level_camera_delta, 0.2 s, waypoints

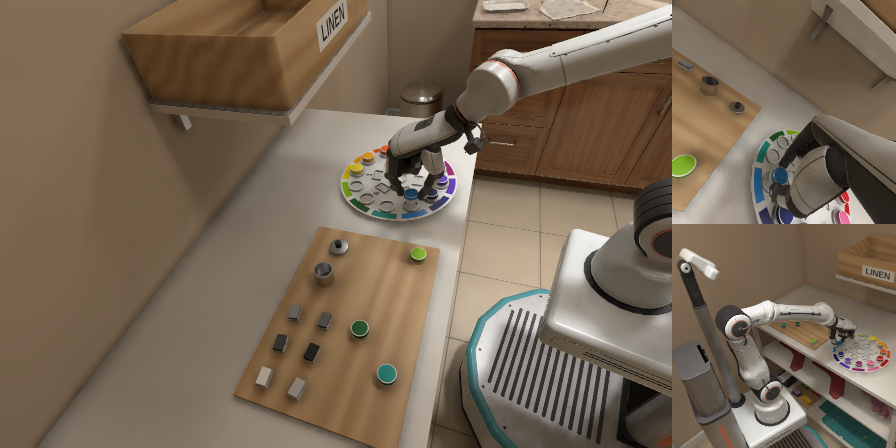R 106 576 632, -1 100 -1, -92 -1 39, 14, tips 21 42 176, 22 90 178, 9 64 89, -14 61 79, -31 59 73. Camera 1438, -8 72 69, 99 11 0

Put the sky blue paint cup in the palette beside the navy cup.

R500507500500500500486t501508498i501492498m500500500r500500500l501500500
